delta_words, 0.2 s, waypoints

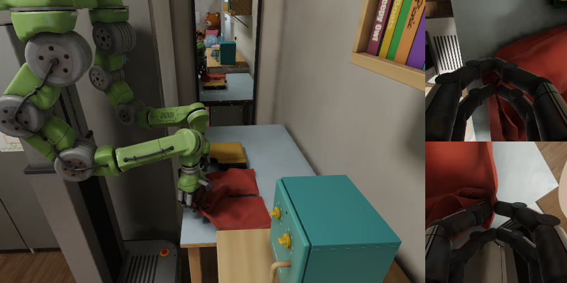R -81 611 660, 0 100 1, -59 1 -80, 0, tips 19 -9 145, 18 5 143, -18 5 143, -18 -5 143. L -68 608 882, -1 100 8, 100 1 -5, 0, tips 19 1 146, 18 -8 147, -18 -7 147, -18 8 147. Base. Camera 1444, -1 48 88, 100 2 0

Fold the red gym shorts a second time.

R right 10 up 23 ccw 1t499530480i500463472m500465473r500535473 L right 6 up 21 away 3 tipnear 1 ccw 1t500467474i500547460m500547459r500453461 B500500500
